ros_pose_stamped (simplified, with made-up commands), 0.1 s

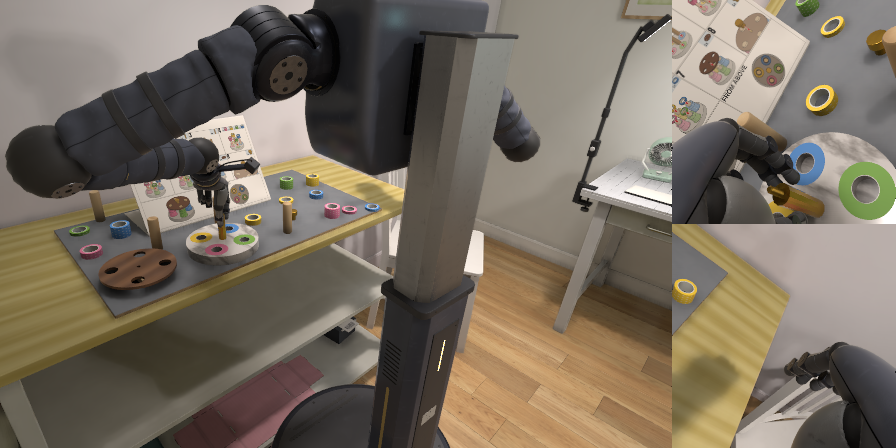R 354 -480 261, 0 0 -100, 100 0 0, 96, tips 15 -12 123, 21 106 124, 4 106 125, -13 107 122, -28 104 102. L 379 190 94, 2 0 -100, -84 54 -2, 22, tips 15 -28 124, 24 -65 126, 6 -65 125, -10 -40 66, -21 -39 59. Base. Camera -491 569 550, 67 -59 -45, -64 -77 4
right_pose: {position: {x: 0.3540, y: -0.4797, z: 0.2611}, orientation: {x: -0.707, y: -0.707, z: 0.000, w: 0.000}}
right_gripper: {position: 0.0960}
right_thumb: {thumb_x: 0.0149, thumb_y: -0.0120, thumb_z: 0.1231}
right_index: {index_x: 0.0211, index_y: 0.1057, index_z: 0.1242}
right_middle: {middle_x: 0.0039, middle_y: 0.1063, middle_z: 0.1253}
right_ring: {ring_x: -0.0125, ring_y: 0.1067, ring_z: 0.1216}
right_little: {little_x: -0.0281, little_y: 0.1044, little_z: 0.1022}
left_pose: {position: {x: 0.3788, y: 0.1897, z: 0.0937}, orientation: {x: -0.482, y: 0.876, z: -0.006, w: 0.010}}
left_gripper: {position: 0.0217}
left_thumb: {thumb_x: 0.0148, thumb_y: -0.0284, thumb_z: 0.1245}
left_index: {index_x: 0.0240, index_y: -0.0654, index_z: 0.1258}
left_middle: {middle_x: 0.0060, middle_y: -0.0650, middle_z: 0.1249}
left_ring: {ring_x: -0.0101, ring_y: -0.0404, ring_z: 0.0658}
left_little: {little_x: -0.0211, little_y: -0.0392, little_z: 0.0593}
base: {forward: 0.0000, left: 0.0000, turn_left: 0.000}

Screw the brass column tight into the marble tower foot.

right_pose: {position: {x: 0.3543, y: -0.4800, z: 0.2607}, orientation: {x: -0.707, y: -0.707, z: 0.000, w: 0.000}}
left_pose: {position: {x: 0.3809, y: 0.1892, z: 0.0943}, orientation: {x: -0.666, y: 0.746, z: -0.009, w: 0.012}}
left_gripper: {position: 0.0212}
left_thumb: {thumb_x: 0.0147, thumb_y: -0.0286, thumb_z: 0.1244}
left_index: {index_x: 0.0239, index_y: -0.0648, index_z: 0.1253}
left_ring: {ring_x: -0.0102, ring_y: -0.0409, ring_z: 0.0650}
left_little: {little_x: -0.0211, little_y: -0.0389, little_z: 0.0590}
base: {forward: -0.0001, left: 0.0000, turn_left: 0.000}
